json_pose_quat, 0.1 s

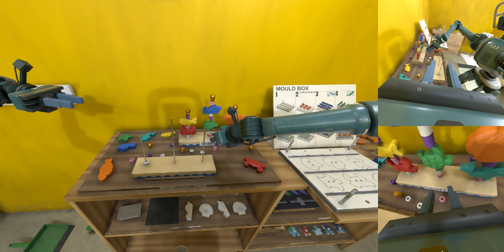R 564 -150 72, 69 25 -68, 35 -94 1, 32. L 509 332 272, -11 -98 -15, -99 11 0, 27. Base. Camera 119 -5 410, 86 -4 -52, -5 -100 0
{"right": {"position": [0.564, -0.150, 0.072], "rotation": [0.066, -0.901, -0.164, -0.396], "gripper": 0.032}, "left": {"position": [0.509, 0.332, 0.272], "rotation": [0.484, 0.506, -0.565, 0.436], "gripper": 0.027}, "base": [0.000, 0.000, 0.000]}

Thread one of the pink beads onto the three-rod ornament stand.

{"right": {"position": [0.560, -0.149, 0.058], "rotation": [0.064, -0.902, -0.160, -0.396]}, "left": {"position": [0.509, 0.332, 0.271]}}
